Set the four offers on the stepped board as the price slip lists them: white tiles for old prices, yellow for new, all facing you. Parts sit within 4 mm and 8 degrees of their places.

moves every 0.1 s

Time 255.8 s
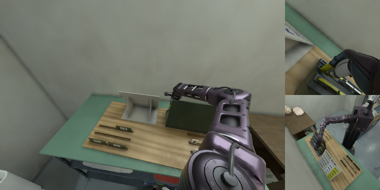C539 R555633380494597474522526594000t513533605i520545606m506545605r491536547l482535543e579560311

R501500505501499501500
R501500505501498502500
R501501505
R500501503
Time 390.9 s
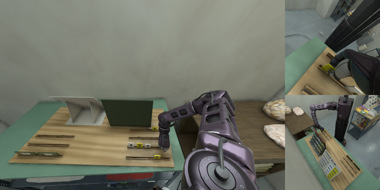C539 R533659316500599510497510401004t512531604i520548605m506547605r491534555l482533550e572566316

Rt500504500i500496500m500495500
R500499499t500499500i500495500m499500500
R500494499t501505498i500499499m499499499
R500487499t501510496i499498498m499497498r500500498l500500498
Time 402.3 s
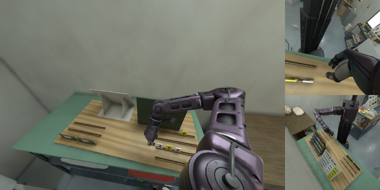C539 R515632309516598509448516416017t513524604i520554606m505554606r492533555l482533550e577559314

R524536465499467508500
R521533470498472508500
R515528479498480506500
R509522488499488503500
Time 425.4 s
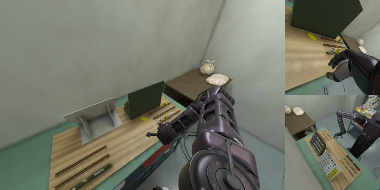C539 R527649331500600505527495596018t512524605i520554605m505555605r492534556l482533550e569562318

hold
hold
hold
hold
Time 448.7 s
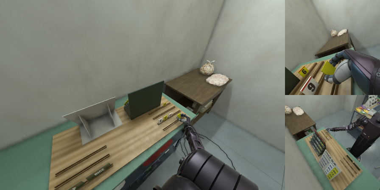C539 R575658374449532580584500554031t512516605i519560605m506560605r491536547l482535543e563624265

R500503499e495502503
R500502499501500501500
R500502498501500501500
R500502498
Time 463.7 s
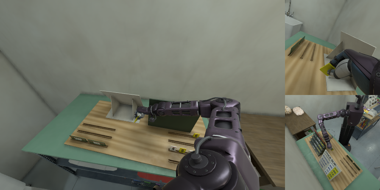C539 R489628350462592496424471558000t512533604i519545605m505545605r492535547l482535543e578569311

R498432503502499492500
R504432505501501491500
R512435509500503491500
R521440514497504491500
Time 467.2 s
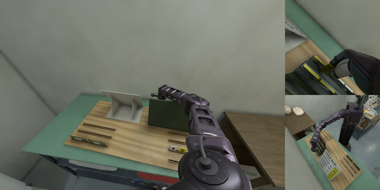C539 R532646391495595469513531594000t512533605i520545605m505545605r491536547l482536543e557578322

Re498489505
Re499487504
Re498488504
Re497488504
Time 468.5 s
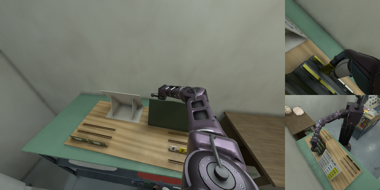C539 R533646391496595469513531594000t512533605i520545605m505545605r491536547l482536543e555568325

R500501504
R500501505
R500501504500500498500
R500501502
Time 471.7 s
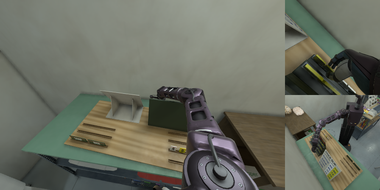C539 R532648391498595469514531594016t512524604i520553606m505553605r491534555l482533550e553569326

R500462500502500500500e515478497
R499450500503499501500e519473495
R499440499505497502500
R499435497506495503500
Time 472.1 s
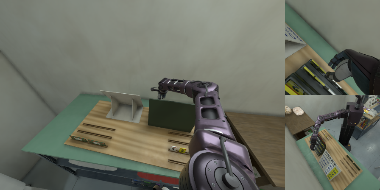C539 R532628391497597474512526596015t513525604i520553606m505553605r491534555l482533550e561560323

R498432495507494503500
R497433490507491503500
R494434484507488504500
R492438475506483504500
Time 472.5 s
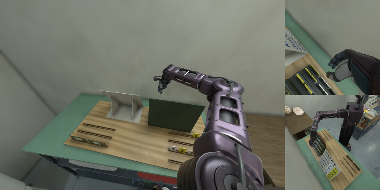C539 R531602387495599484498516599015t513525604i520553606m505553605r491534555l482533550e572554317

R489448462505477504500
R486461450504472503500
R483477441503468502500
R482492435501465501500
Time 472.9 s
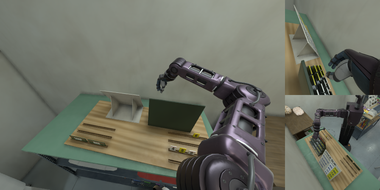C539 R525589368497599489461509591015t513525604i520553606m505553605r491534555l482533550e583554308

R482505434499463500500
R483514436498463499500t500495500i500505500m500505500
R484520438498463498500
R485524441498463497500
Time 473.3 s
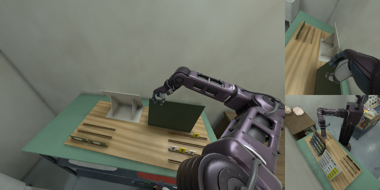C539 R520594344505599489423511562024t512521604i520558606m505558605r491534555l482533550e590557299

R486527444498463496500t500498500e505507491
R487529448498464495500e501507496
R488531451499463495500
R489531455500463496500
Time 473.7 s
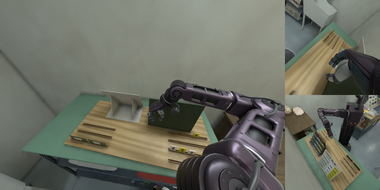C539 R516603327515599493405517525025t512520604i520558606m505558605r491534555l482533550e591559297

R491533459500463496500
R493532463501464497500
R495532467501464498500
R496531471501464498500
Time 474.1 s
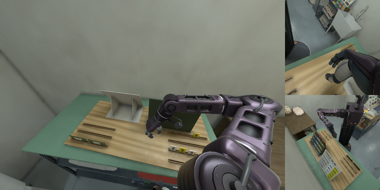C539 R514618311521598505407521471025t512520604i520558606m505558605r491534555l482533550e589558301

R497531475501464499500
R498530479501464500500
R499529482500465501500
R500529485499464502500e481502520
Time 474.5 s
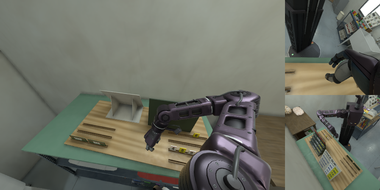C539 R513628304517598514427522435025t512520604i520558606m505558605r491534555l482533550e583559308

R501530488499464502500e479502520
R502530491498465502500
R502529493498469501500
R502526495498475501500
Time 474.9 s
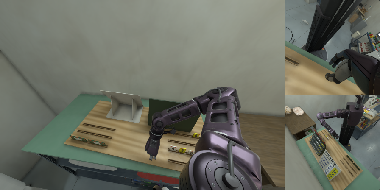C539 R514642300506598518468519407025t512520604i520558606m505558605r491534555l482533550e574561315

R501523497499482500500e486510510
R501518498499489500500
R500510499
hold
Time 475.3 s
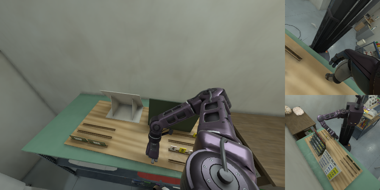C539 R514648300503599517481517403025t512520604i520558606m505558605r491534555l482533550e569564319

hold
hold
B499499500
B494494500
B485485500
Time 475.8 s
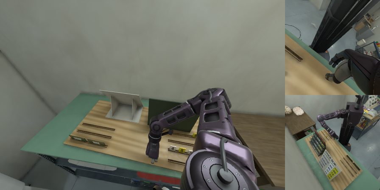C539 R515647300504598517480517403025t512520604i520558606m505558605r491534555l482533550e570564318

B476476500
B468469500
B462464500
B458459499
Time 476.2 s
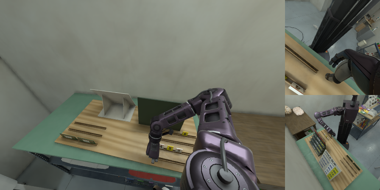C539 R515648300503598517480517404025t512520604i520558606m505558605r491534555l482533550e567564319

B455456499
B454455500
B455456500
B457458500
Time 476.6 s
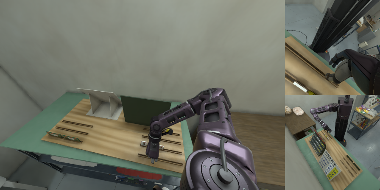C539 R514648300503598517480517404025t512520604i520558606m505558605r491534555l482533550e565564319

B461462500
B467467500
B474475499
B482483499
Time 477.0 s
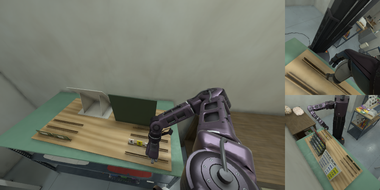C539 R514647300503598517480517404025t512520604i520558606m505558605r491534555l482533550e568564319

B492492500
hold
hold
hold
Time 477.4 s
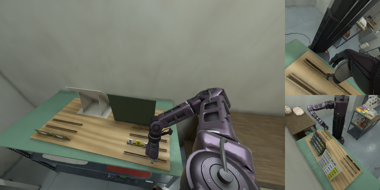C539 R514647300504598517480517404025t512520604i520558606m505558605r491534555l482533550e570564319

hold
hold
hold
hold
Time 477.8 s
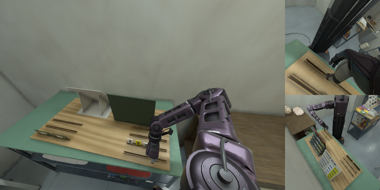C539 R514647300503598517480517404025t512520604i520558606m505558605r491534555l482533550e569564319

R498497499503498499500
R497497498506496498500
R492503496510494495500
R484511495512495492500
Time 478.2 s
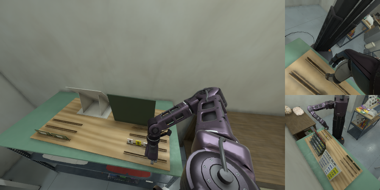C539 R513648300507596526487527405025t512520604i520558606m505558605r491534555l482533550e566564320

R469518496507503488500
R462521498498511487500
R476520501487511496500
R501515505483507508500
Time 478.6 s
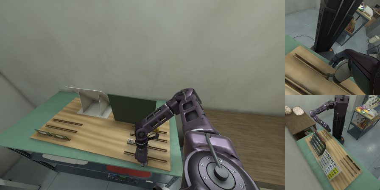C539 R504656299519596519480523405025t512520604i520558606m505558605r491534555l482533550e549571327

R525507505490501514500
R535502502499497513500
R527503498503495508500
R515507498503496504500
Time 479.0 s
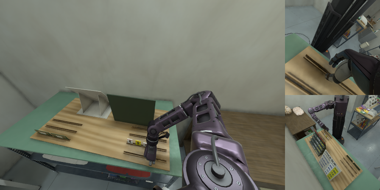C539 R512657300505599515479516403025t512520604i520558606m505558605r491534555l482533550e563570321

R505507499
R502503500501500500500
hold
hold
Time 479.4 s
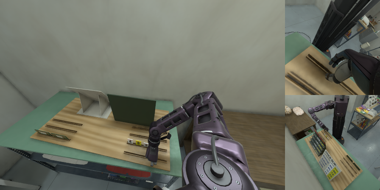C539 R514659300503599517481517403025t512520604i520558606m505558605r491534555l482533550e565570320

hold
R499506499
R499512499
R499515499
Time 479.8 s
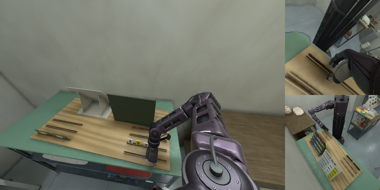C539 R514662300504599517481517403025t512520604i520558606m505558605r491534555l482533550e564571321

R499514500
R500509503
R501503508
R503502514
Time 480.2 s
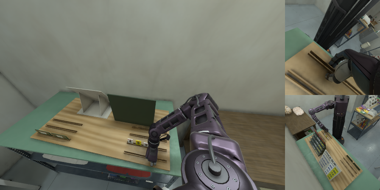C539 R515665302503599517481517403026t512520604i520559605m505558605r491534555l482533550e562573322

R505502517501499500500
R507502520501498500500e501494501
R509503524501498500500e500495501
R510504527501498499500i500491499m501491499e502496500
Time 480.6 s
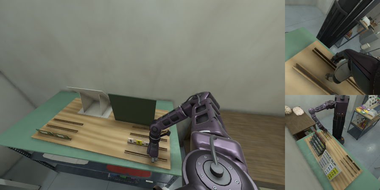C538 R517664308503599515482516403037t512520604i520570606m505570606r491534555l482533550e564571323

R509504526502498499500i499486498m501486498
R507504523i499483497m500484497
R504504519502499500500i499481497m500482497
R501504511i499481497m500481497
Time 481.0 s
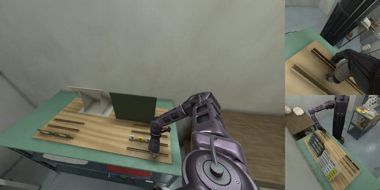C538 R519664313502599515484515402032t512520604i521565606m506565606r491534555l482533550e564571322

R499503503i498481497m499482496
R498500500i497483496m499483496
R498496500i497484496
R498487502m499487496
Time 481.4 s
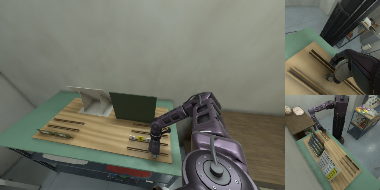C539 R519664311503599516485516403025t512520604i520557605m506557606r491534555l482533550e564571321

R498478502
R498468503i499489497
R499462500i501505501m500502500
R499458499i501511503m500510503
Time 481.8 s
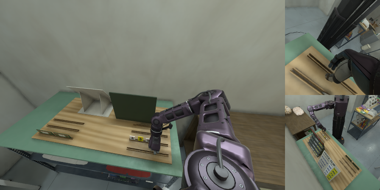C539 R518651311502599517484517403017t512520604i519550603m505550603r491534555l482533550e569566318

R499458498i501511503m500510503
R499464499
R499473499
R500484499500500499500m500501500
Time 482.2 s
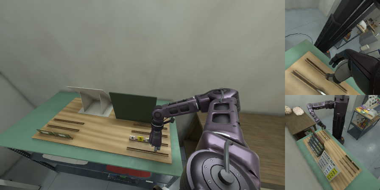C539 R518638311502598517484517403025t512520604i520558605m505558605r491534555l482533550e575562315

hold
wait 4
R499500500
hold
hold
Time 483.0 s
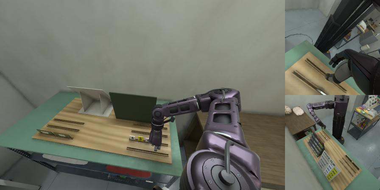C539 R518638311503598517484517403026t512520604i520558605m505558605r491534555l482533550e575561315

R499500499
hold
hold
R499500499
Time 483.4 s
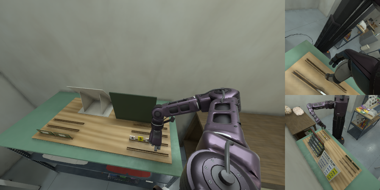C539 R518638311503598517484517403026t512520604i520558605m505558605r491534555l482533550e575561315

hold
hold
hold
hold
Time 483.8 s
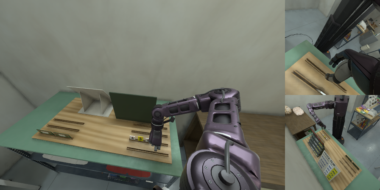C539 R518638311503598517485517403026t512520604i520558605m505558605r491534555l482533550e575561315

done
